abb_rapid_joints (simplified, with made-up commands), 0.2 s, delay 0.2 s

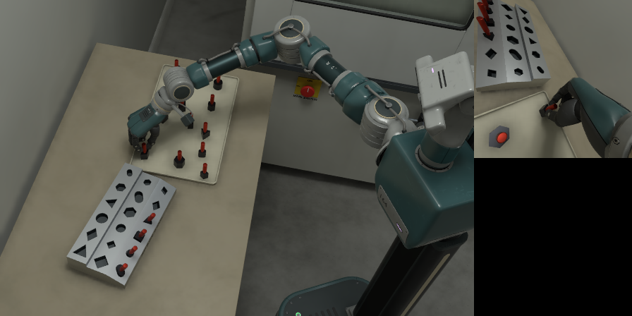R joints 84 78 -104 79 100 -34 -12, 554 -488 852, 0 0 -100, 99 13 0, 0, tips 15 36 124, 16 59 125, 6 44 72, -10 40 64, -21 40 58. Torso joints 668. Base. Camera 803 566 2213, -28 -55 -79, -94 34 10
MoveAbsJ [84.1,78.3,-103.6,79.0,100.1,-34.0,-12.2], v10, fine, tool0;
g_MoveTo 0.1;
Set_thumb [14.8,36.1,124.2];
Set_index [15.7,58.7,125.3];
Set_middle [5.9,43.7,72.2];
Set_ring [-10.2,40.0,63.5];
Set_little [-21.1,39.7,57.5];
Set_torso [667.5];
Set_base [0.0,0.0,0.0];

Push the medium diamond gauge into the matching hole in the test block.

MoveAbsJ [85.9,79.3,-102.3,80.4,98.8,-37.0,-11.3], v80, fine, tool0;
g_MoveTo 0.0;
Set_thumb [15.8,43.4,122.7];
Set_index [16.7,51.7,123.7];
Set_middle [5.9,43.7,69.0];
Set_ring [-10.1,40.5,60.2];
Set_little [-21.1,40.4,54.5];
Set_base [-0.1,-0.1,0.0];
